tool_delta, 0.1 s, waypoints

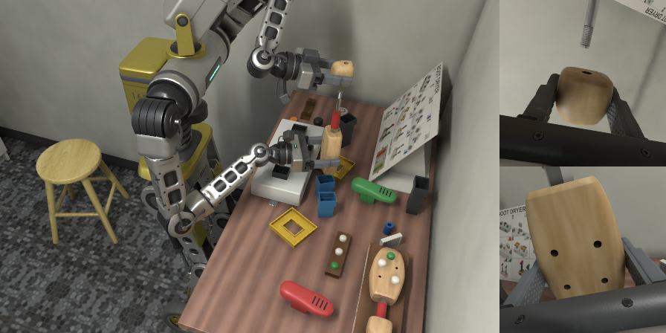R 230 832 907, 100 0 6, 6 0 -100, 83. L 228 581 915, 98 18 6, -6 -1 100, 54. Base. Camera 1037, 0 70 71, 100 1 0

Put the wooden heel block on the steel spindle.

R500499500501501499490 L507493496500498499490 B500500500
